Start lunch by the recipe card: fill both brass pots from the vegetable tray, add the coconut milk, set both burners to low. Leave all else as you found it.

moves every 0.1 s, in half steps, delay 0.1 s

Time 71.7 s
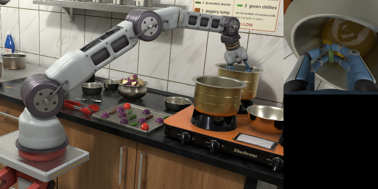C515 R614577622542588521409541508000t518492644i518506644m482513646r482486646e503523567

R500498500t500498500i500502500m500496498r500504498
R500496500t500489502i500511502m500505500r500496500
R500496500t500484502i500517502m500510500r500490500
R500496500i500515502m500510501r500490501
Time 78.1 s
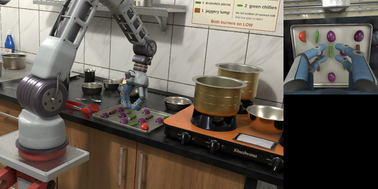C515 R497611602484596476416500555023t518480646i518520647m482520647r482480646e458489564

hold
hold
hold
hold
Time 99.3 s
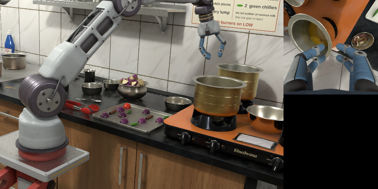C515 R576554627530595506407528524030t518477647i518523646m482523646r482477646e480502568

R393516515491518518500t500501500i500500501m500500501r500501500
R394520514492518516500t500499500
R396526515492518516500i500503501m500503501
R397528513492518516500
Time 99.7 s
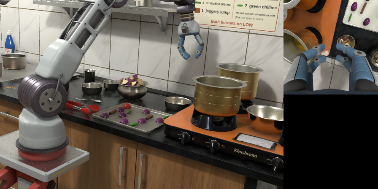C515 R553558630520598497408520535029t518477646i518522647m482523647r482478646e470495568

R399536514491518518500
R400538512491518518500
R402542513492518516500
R404546512492518516500
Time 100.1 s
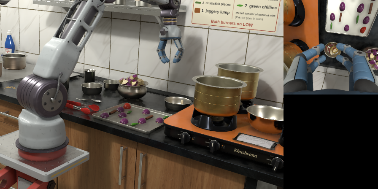C515 R531566632508599489412512546030t518477646i518523647m482523647r482478646e463493570

R406552513492518516500
R409554512492518516500
R410558513492518516500
R413566512492518516500
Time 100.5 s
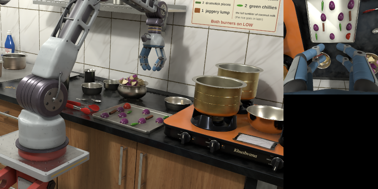C515 R511578635495598483418506557030t518477646i518523647m482523647r482478646e458492573

R419572510492518516500
R427578508492518516500
R435584509493516514500
R445590506495510509500
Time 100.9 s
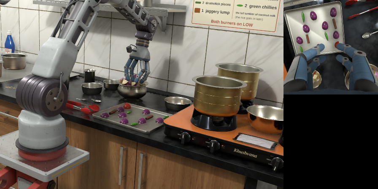C515 R495594637482596479426501567030t518477646i518523647m482523647r482478646e458495578

R459590506
R476574503501500503500
R490552502
R498526499
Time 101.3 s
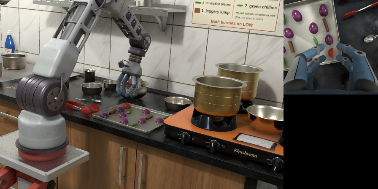C515 R489610638480595478427500568030t518477646i518523647m482523647r482478646e459499584

hold
hold
hold
hold
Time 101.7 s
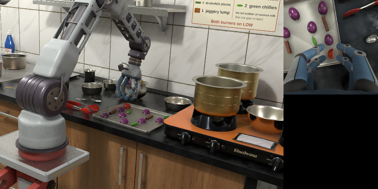C515 R489611637480596478427500568030t518477646i518523647m482523647r482478646e459499584

R502512501500506500500
R501526503500510500500
R501536503500512500500
R502536501501510498500
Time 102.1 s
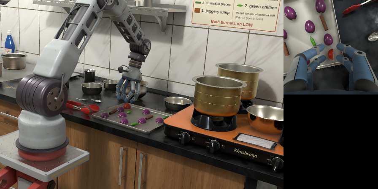C515 R489615638479595480431500572030t518477646i518523647m482523647r482478646e461501585

R502532501
R500524500t500501500i500497499m500497499r500501500
R500514500t500505500i500494499m500494499r500504500
R500508500t500508500i500495500
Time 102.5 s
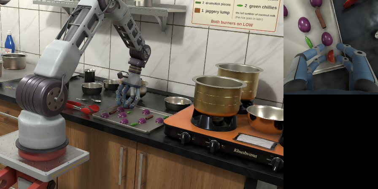C515 R489621638479596480432500574026t518478646i518521646m482521646r482479646e462503587

Rt500504500i500496500m500496500r500504500
Rt500504500i500496500m500496500r500504500
Rt500503500i500496500
R499504497499500502500m500496500r500504500
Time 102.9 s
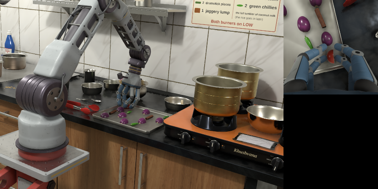C515 R489621638479596481432500574015t518485646i518516646m482517646r482483646e462503587

Ri500498500
Rm500500501r500500501
R498494499t500504499i500494498m500495499r500505499
R498480499t500506498i500491497m500491497r500508497
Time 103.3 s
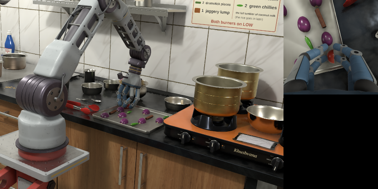C515 R489620638478596481432500574010t518487646i518513646m482516647r482483647e462503587

R500462500i500492497r500509497
R502454501t500497501i500504501m500498500r500503500
R500458500i500507503m500498501
R500468500
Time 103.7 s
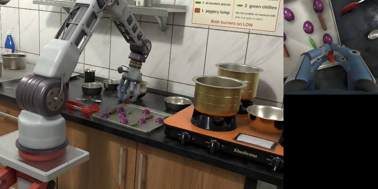C515 R489612638478596480432500574007t518488646i518511645m482516647r482484647e460500584

R500482500m500496500r500504500
hold
Rm500495499r500505499
hold
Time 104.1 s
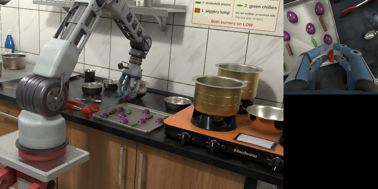C515 R489610638478596480432500574011t518487646i518514647m482516648r482484648e459499583

Rm500495498r500506498
hold
Rm500494497
Rr500507497
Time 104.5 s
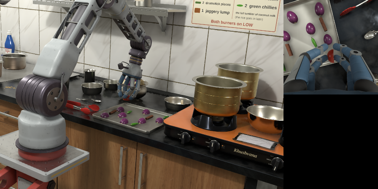C515 R489610638478596480432500574011t518487646i518514647m482515647r482484648e459499583

hold
Rm500494498r500508497
hold
Rm500493498r500508497
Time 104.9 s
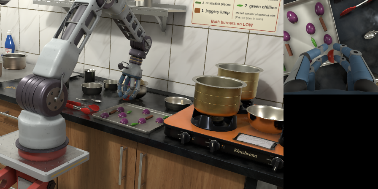C515 R489610638478596480432500574011t518487646i518514647m482515647r482485647e459499583

R501496498
R505480498502496496500m500492497
R514460498504492493500r500508497
R534438495505486489500r500509497
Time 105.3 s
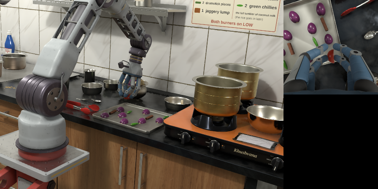C515 R490606638481596481430501572011t518487646i518514647m482515647r482485647e458497581

R555426492506482488500m500492497r500509496
R570422491507482486500m500491497
R576428491506480483500
R581432490506480483500r500510496
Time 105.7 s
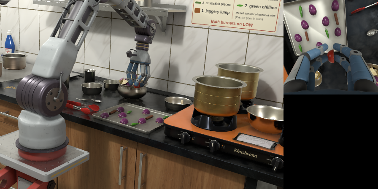C515 R505590636494599484422505562011t518486646i518514647m482515647r482485647e457493574

R584436489507480486500
R587440488508480484500m500490497
R589442489508480484500
R590446490506480483500
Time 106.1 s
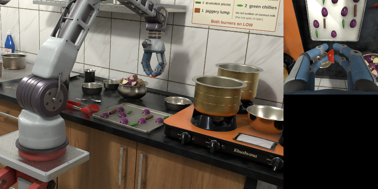C515 R523577634506599490414510550011t518486646i518514647m482515647r482485647e460492570

R591448488506480483500r500511496
R591450488508480484500
R594452487508480484500m500489496
R598458487508480484500
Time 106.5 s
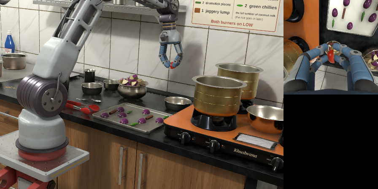C515 R543566631518598497409518538011t518486646i518514647m482515647r482485647e464492567

R598458487508480484500
R598462487508480484500r500512496
R598466487506480483500
R601470486506482483500m500488496
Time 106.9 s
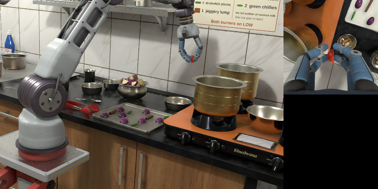C515 R565558628529596506407527525011t518486646i518514647m482515647r482486647e472496566

R603476487509482482500m500488495
R604482485509480482500r500512496
R606490486508480484500m500488495
R606502486507482486500m500488495r500513495
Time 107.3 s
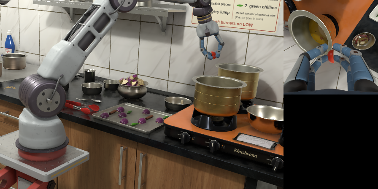C515 R587554625538591516408536514011t518486646i518514647m482514647r482485647e483502565

R603514487506486488500
R598534489
R588556491
R569576492r500514494
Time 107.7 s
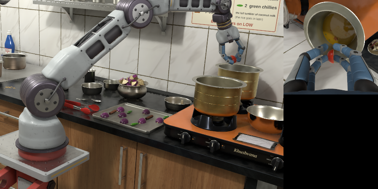C515 R608561623541589521409540509011t518486646i518514647m482514647r482485647e499518566

R546584494501500498500m500488495
R525576499
R510556498r500514494
R503530499m500487495
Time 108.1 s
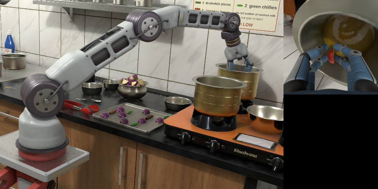C515 R614576622542588521409541509011t518486646i518514647m482514647r482486647e503524567

hold
Rr500515494
hold
hold
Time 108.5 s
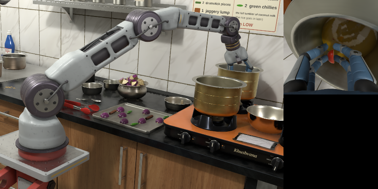C515 R614577622542588521409541509011t518486646i518514647m482514647r482486647e503523567

Rm500486495
hold
Rt500497500i500503500m500489496r500512494
R500496500t500494500i500506500m500493496r500508495
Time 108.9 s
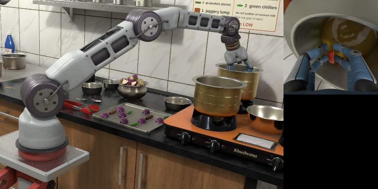C515 R614577622542588521409541509012t518486646i518514647m482514647r482486647e503523567

Rt500491500i500509499m500498496r500503495
R500496500t500490500i500511500m500503497r500498496
Rt500492500m500505498r500496498
R500496500m500507499r500494499
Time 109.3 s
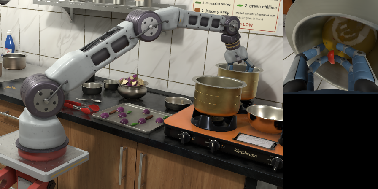C515 R614577622542588521409541509034t518475647i518525647m482518644r482484643e503524567

R500488500m500508501r500492502
R498468499m500507503r500492503
R493446496r500494503
R480420495496502503500m500503502r500496502
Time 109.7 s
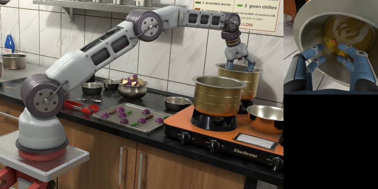C515 R614570622542588521409541509037t518473647i518527647m482526646r482475646e503523566

R462406490495506506500
R438416484492510512500
R416440475487512516500
R401474474486514518500t500501500i500499500m500499500r500501500
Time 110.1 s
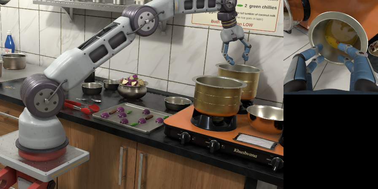C515 R602554618536592514407535512038t518473647i518527647m482527647r482473647e497516566

R394500471486516518500
R394522471486514518500
R396536472486514520500
R400544472486514520500
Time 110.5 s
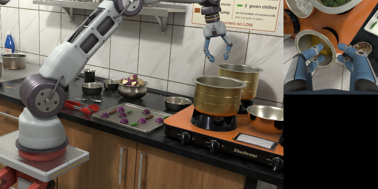C515 R579557612525597501405525520036t518474646i518526647m482526647r482474646e482500562

R404552474486514518500
R407558475486514518500
R410562474486516518500
R413568476486516520500
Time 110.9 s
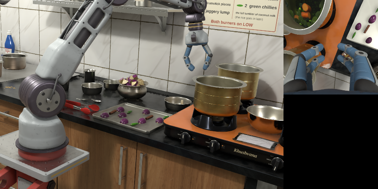C515 R558569606513599490405515528036t518474646i518526647m482526647r482474646e473494560

R416570475486514518500
R419576479488514519500
R421578478488514519500
R428584479486514518500
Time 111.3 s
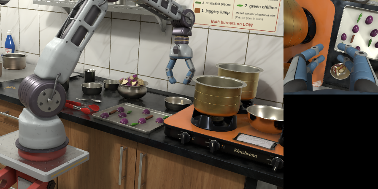C515 R540585601498598480407506537036t518474646i518526647m482526647r482474646e469492561

R431586481487514516500
R437592484491510513500
R449590485495506509500
R467576490
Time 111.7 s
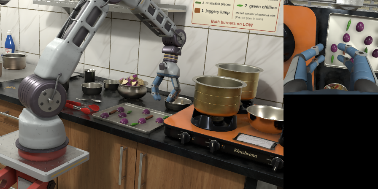C515 R527604597488596474410500544036t518474646i518526647m482526647r482474646e471494564

R482554495499500502500
R494526499
R498508499
hold
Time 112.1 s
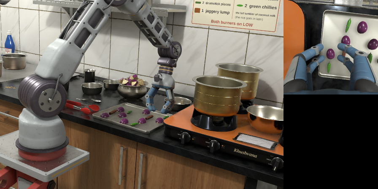C515 R524611597487596474410500544036t518474646i518526647m482526647r482474646e472496566

hold
hold
hold
R504512502500496500500
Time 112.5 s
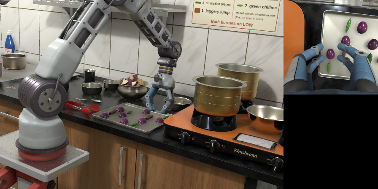C515 R524611597487596474410500544036t518474646i518526647m482526647r482474646e472496566

R504526502500492500500
R504536502500492500500
R502536501500494500500
R502534501
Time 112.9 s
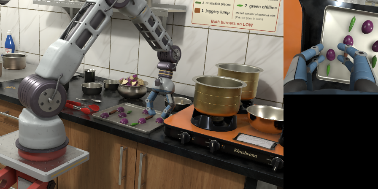C515 R525617597488596473408500539036t518474646i518526647m482526647r482474646e475498568

R500524500t500501500i500498500m500498500r500501500
R500514500t500505500i500495500m500494500r500505500
R500508500i500495500
R500506500t500505500i500495500m500495500r500505500
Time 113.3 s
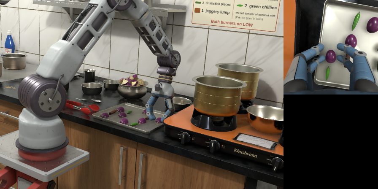C515 R525621597488596473408500539028t518478646i518522647m482524647r482477646e476499569

Rt500505500i500495500m500495500r500505500
Rt500505500i500496500m500495500r500505500
R499506497i500497500m500495500
Rt500501499i500497499m500497499r500502499
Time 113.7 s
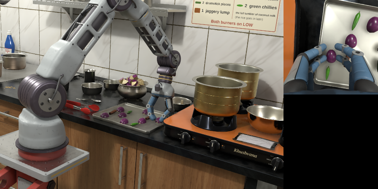C515 R525621597488596474408499539018t518483646i518517647m482522647r482481647e476499569

Rt500503498i500493497m500492497r500507497
Rt500504498i500492497m500491497r500508497
R499504497r500508498
R499494497t500502500r500508498
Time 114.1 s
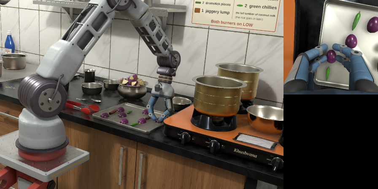C515 R525621597489596474408500539007t518487644i518510644m482521646r482482646e476499569

R498480499
R500462500m500492498
R500452500
R500456500
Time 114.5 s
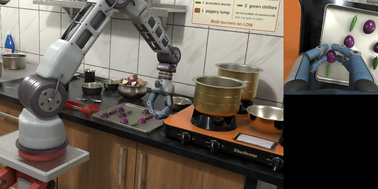C515 R525614597488596473408500539005t518488645i518509644m482520646r482482646e473497567

R501470503
R501484503
R500494500
hold
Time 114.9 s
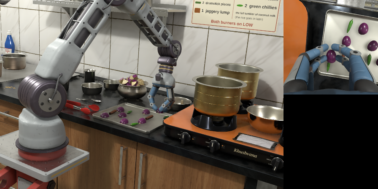C515 R525610597488596473408500539005t518488645i518509644m482520646r482482646e472495566

hold
hold
hold
hold
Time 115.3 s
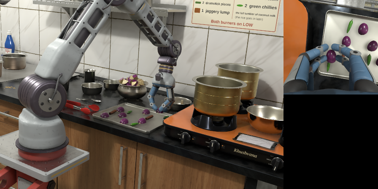C515 R525610597488596473408500539005t518488645i518509644m482520646r482482646e472495566

R512482504502498496500
R523462507506494492500
R539438511510490489500
R554422514512488486500
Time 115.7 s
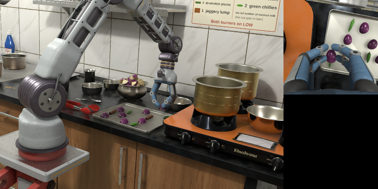C515 R530603599494597477406503535005t518488645i518509644m482520646r482482646e470493563

R563414516513488484500
R565414517514488482500
R569418519514488482500
R571420520514488482500
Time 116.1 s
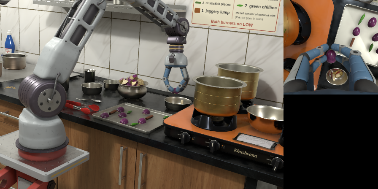C515 R544585602508599486404511527005t518488645i518509644m482520646r482482646e467490559

R573422519513488484500
R573424519513488484500
R577430521514486482500
R580434523514486482500
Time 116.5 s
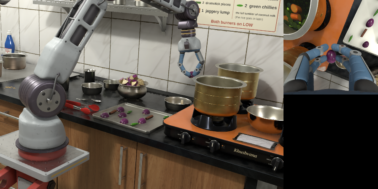C515 R561569607520598497404520520005t518488645i518509644m482520646r482482646e470491558

R585438523514488482500
R588444525514488482500
R593454525514488482500
R598466527514488482500
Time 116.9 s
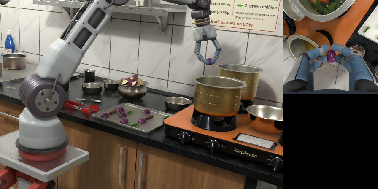C515 R580557612532595508406530514005t518488645i518509644m482520646r482482646e478497559

R600486528515488483500
R600506528515488483500
R594536527511490488500
R585558523506494492500
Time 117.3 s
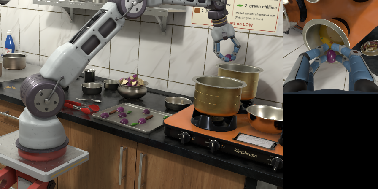C515 R601557618540589520408539509005t518488645i518509644m482520646r482482646e492508563

R571580520503498495500
R554584516
R537576512
R523556507
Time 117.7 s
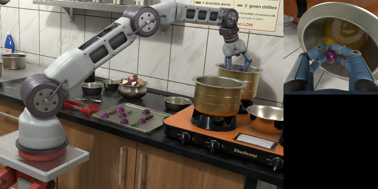C515 R613574622542589521409541509005t518488645i518509644m482520646r482482646e502522566

R510528503
R502510501
hold
hold
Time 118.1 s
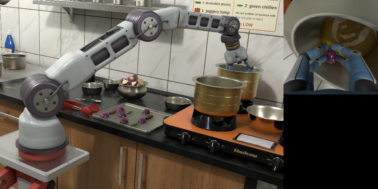C515 R614578622542588521409541509005t518488645i518509644m482520646r482482646e503523567

hold
hold
hold
R500496500
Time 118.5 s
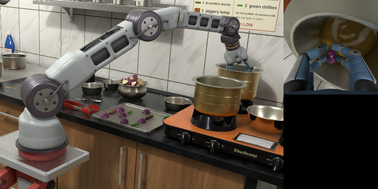C515 R614578622542588521409541509005t518488645i518509644m482520646r482482646e503523567

R500494500t500496501i500505501m500496499r500503499
Rt500489501i500514502m500503500r500495500
R500498500t500484502i500519503m500508501r500490501
R501496498t500487501i500516502m500509500r500489500
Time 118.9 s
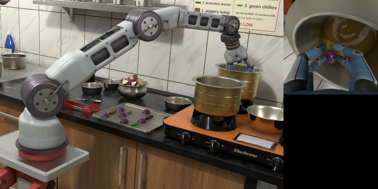C515 R614577622542588521409541509026t518478646i518520646m482523646r482478646e503523567

R500492500r500492500
R498476499r500497500
R496454500m500501500
R484426501499500502500
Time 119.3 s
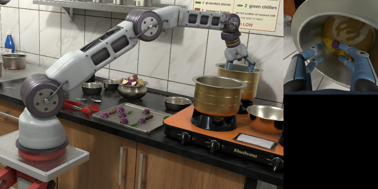C515 R614571622542588521409541509042t518470647i518529647m482530646r482470647e503523567

R468410502497502505500
R441414501494506508500
R419434501489510512500t500502500i500498500m500499500r500502500
R401462501487512516500t500501500i500499500r500501500
